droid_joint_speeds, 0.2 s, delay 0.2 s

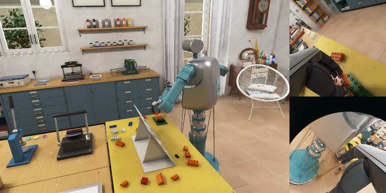R joints -54 41 89 136 129 -115 -74, 102 -398 291, 1 0 -100, 0 100 0, 96, tips 15 -12 123, 21 106 124, 4 106 125. L joints 25 45 -63 134 0 -104 96, 342 214 66, 0 -1 -100, -86 -50 0, 27, tips 15 -26 124, 21 -67 125, 4 -67 125. Torso joints 337. Base. Camera -359 1590 756, 48 -81 -33, -87 -50 -5

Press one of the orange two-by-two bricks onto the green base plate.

[0.00, 0.01, 0.00, 0.00, 0.00, 0.00, 0.00, 0.00, 0.000, 0.000, 0.000, 0.000, 0.000, 0.000, 0.000, 0.000, 0.000, -0.01, -0.11, -0.01, -0.10, -0.08, -0.11, 0.09, 0.88, 0.000, 0.000, 0.000, 0.000, 0.000, 0.000, 0.000, 0.000, 0.000, -0.001, 0.000, 0.000, 0.00]
